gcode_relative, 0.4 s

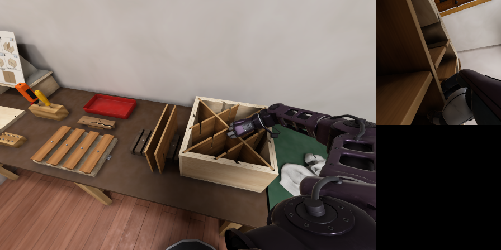R 448 -392 173, 54 13 -83, -12 99 8, 11, tips 11 25 104, 20 48 106, 5 49 105, -8 34 51, -18 33 46. Base. Head -24 49. Camera 122 -34 746, 60 -27 -76, -41 -91 0

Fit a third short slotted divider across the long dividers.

G91 G1 X-7.4 Y-0.8 Z38.8 A-0.2 B0.5 C-0.1 S28.1
M100 (thumb) 1.6 0.0 0.0
M100 (index) -1.1 4.3 -0.6
M100 (middle) 0.0 3.7 0.0
M100 (ring) 0.2 -0.1 3.2
M100 (little) -0.5 0.3 0.9
